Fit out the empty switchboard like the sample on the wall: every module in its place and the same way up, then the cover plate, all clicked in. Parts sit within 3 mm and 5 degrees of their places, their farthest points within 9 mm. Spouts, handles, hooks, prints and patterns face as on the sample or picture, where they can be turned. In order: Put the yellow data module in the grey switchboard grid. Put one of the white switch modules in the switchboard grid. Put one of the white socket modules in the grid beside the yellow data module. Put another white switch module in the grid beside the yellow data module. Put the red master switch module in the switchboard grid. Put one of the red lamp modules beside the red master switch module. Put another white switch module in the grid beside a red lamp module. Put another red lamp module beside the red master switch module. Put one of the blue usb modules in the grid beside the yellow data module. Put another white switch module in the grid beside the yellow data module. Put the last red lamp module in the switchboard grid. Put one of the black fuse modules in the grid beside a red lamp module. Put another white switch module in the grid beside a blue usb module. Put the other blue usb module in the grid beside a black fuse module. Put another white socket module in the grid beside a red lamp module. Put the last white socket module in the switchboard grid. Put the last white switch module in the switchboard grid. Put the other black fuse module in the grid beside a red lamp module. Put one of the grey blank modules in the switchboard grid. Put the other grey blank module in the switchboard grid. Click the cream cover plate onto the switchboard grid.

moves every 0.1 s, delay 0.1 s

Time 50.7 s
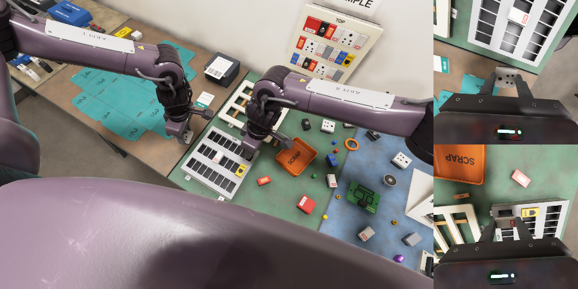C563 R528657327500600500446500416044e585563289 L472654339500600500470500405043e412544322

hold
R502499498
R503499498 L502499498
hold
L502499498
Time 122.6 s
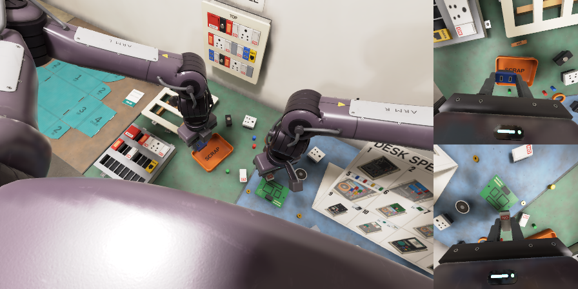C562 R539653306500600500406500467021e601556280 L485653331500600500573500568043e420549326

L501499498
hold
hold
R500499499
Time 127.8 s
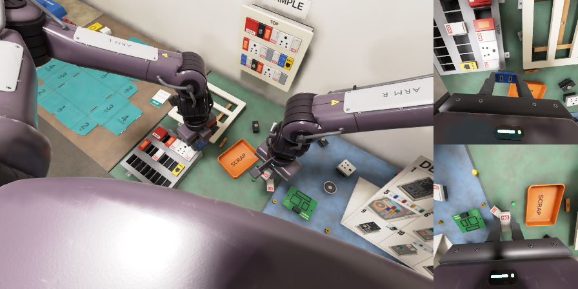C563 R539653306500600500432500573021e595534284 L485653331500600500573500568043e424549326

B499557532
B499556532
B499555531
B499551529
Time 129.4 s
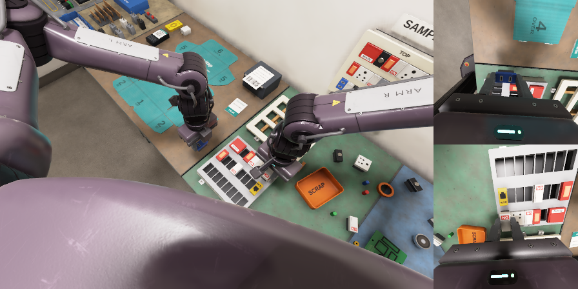C562 R540653306500600500432500573021e593534286 L486653331500600500573500568043e421549326

hold
R493498499501500499500 L500499499
R482497499502500498500 L499499499
R469500499503500497500 L498499499
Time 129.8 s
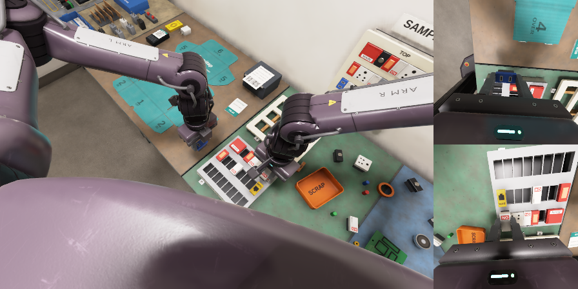C562 R537652306501600501432500573021e591534287 L485653331500600500573500568043e420549326

R463504499504500496500
R473509499503500497500 L499499499
R487511500502500498500
R498507499
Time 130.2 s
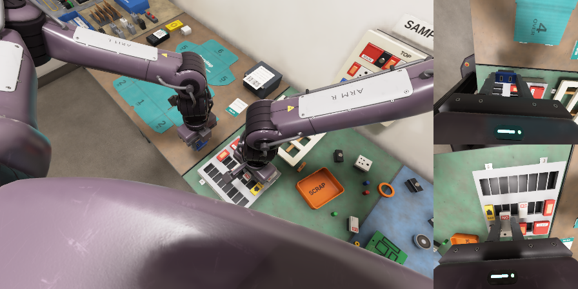C563 R526654306506600505432500573021e579538293 L485653331500600500573499568043e420549326

R502502498
hold
hold
R499506498
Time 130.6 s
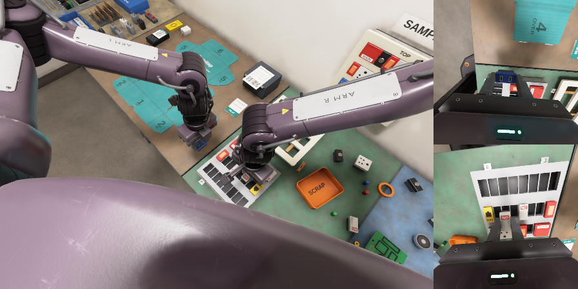C562 R524656306506600506432500573021e576540294 L485653331500600500573500568043e420549326

R498512498
R499512498
R500509499
R501507499
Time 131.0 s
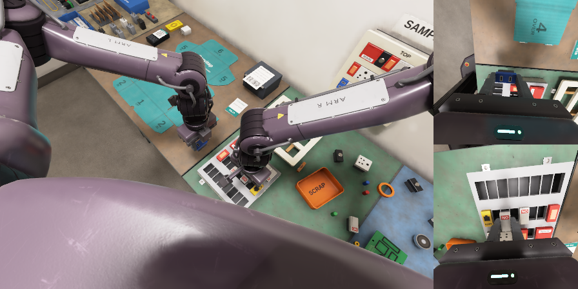C563 R524661305506600506432500573021e575542294 L485653331500600500573499568043e420549326

R501506499
R500507499
R500509498
R500512499
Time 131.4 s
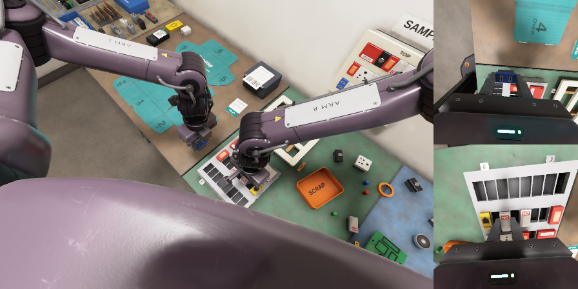C562 R524664306507600506432500573021e574545295 L485653331500600500573499568043e420549326

R501513499
R501514499
R501516499
R501513499
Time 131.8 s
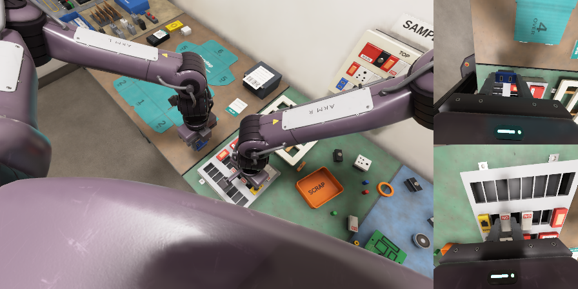C562 R524666306507600506432500573021e574547296 L485653332500600500573499568043e420549327

R501512499
R501505499
R501499499
R500498499
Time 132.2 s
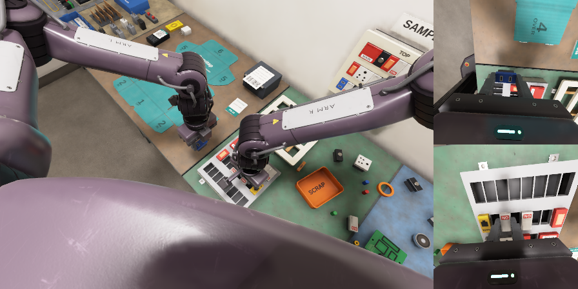C562 R524666306507600506432500573021e574547296 L485653332500600500573500568043e420549326

hold
hold
hold
R500498499500500501512
hold
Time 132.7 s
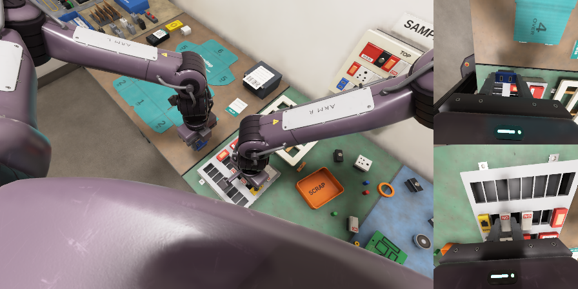C562 R524666305507600506432500573021e573547295 L485653331500600500573499568043e420549326

hold
hold
hold
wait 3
R501498498500500500500
